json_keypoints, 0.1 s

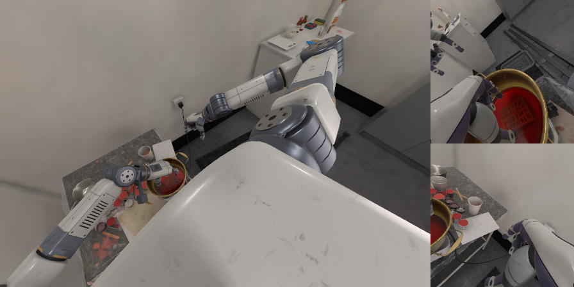R 414 -315 201, -2 25 -97, 100 9 0, 55, tips 15 0 124, 15 94 125, 6 44 74, -10 40 66, -21 39 59. L 386 -97 125, 0 0 -100, 28 96 0, 42, tips 15 -7 124, 15 -86 125, 6 -44 74, -10 -40 66, -22 -39 59. Base. Camera 91 -55 764, 32 -42 -85, -80 -60 0
{"right": {"points": [416.7, -345.3, 317.2, 376.8, -318.1, 201.1, 451.1, -311.5, 201.1], "thumb": [15.2, -0.5, 124.4], "index": [15.2, 94.4, 125.2], "middle": [6.1, 43.9, 73.8], "ring": [-9.8, 40.1, 65.6], "little": [-21.1, 38.8, 59.2]}, "left": {"points": [385.8, -97.2, 244.9, 394.4, -67.3, 124.9, 377.1, -127.2, 124.9], "thumb": [15.2, -7.2, 124.3], "index": [14.9, -85.6, 125.1], "middle": [6.3, -43.7, 74.1], "ring": [-9.8, -40.0, 66.1], "little": [-21.7, -39.0, 59.4]}, "base": [0.0, 0.0, 0.000]}

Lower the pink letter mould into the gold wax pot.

{"right": {"points": [416.7, -345.5, 317.3, 376.7, -318.4, 201.3, 451.2, -311.8, 201.2], "index": [15.2, 94.3, 125.3], "middle": [6.1, 44.0, 73.9], "ring": [-9.9, 40.1, 65.2], "little": [-21.0, 39.3, 58.5]}, "left": {"points": [386.0, -97.3, 284.9, 394.4, -67.2, 164.9, 377.0, -127.3, 164.9], "thumb": [15.2, -7.0, 124.4], "index": [14.8, -85.5, 125.2], "middle": [6.3, -43.7, 74.2], "ring": [-9.9, -40.0, 66.0], "little": [-21.5, -39.0, 59.4]}, "base": [0.0, -0.1, 0.000]}
